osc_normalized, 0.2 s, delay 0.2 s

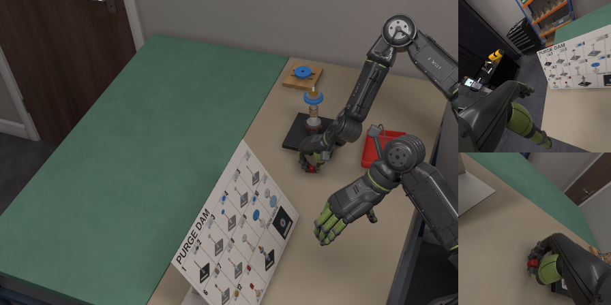R 448 -420 14, 1 0 -100, 71 -70 1, 10, tips 13 33 124, 23 58 125, 6 57 125, -10 43 56, -22 42 51. L 523 76 365, 0 0 -100, -100 0 0, 96, tips 15 12 123, 21 -106 124, 4 -106 125, -13 -107 122, -28 -104 102. Base. Camera 838 887 1459, -8 -71 -70, -97 21 -10

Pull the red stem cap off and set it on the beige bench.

[0.003, 0.000, 0.041, -0.002, 0.005, 0.017, 1.00, -0.008, -0.043, 0.015, 0.005, 0.019, 0.010, 0.000, 0.030, 0.011, 0.000, 0.000, 0.000, 0.000, 0.000, 0.000, 0.005, -0.002, -0.002, 0.000, 0.000, 0.000, -1.00, 0.000, 0.000, 0.000, 0.000, 0.000, 0.000, 0.000, 0.000, 0.000, 0.000, 0.000, 0.000, 0.000, 0.000, 0.000, 0.000, 0.000, 0.000]
